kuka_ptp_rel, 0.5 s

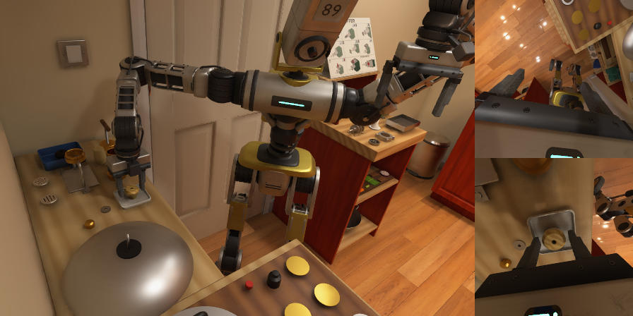R joints 90 98 -104 120 -97 78 -25, 296 -431 35, 0 0 -100, -73 68 0, 55. L joints -15 141 53 92 142 -107 42, 335 226 431, 0 0 -100, 0 -100 0, 110. Torso joints 417. Base. Camera 1012 -55 656, -84 -8 -53, -16 98 10

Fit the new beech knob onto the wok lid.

R: PTP_REL {A1 -0.43, A2 -0.19, A3 -0.35, A4 -0.16, A5 -0.32, A6 -0.67, A7 0.11}
R: GRIP(14.9)
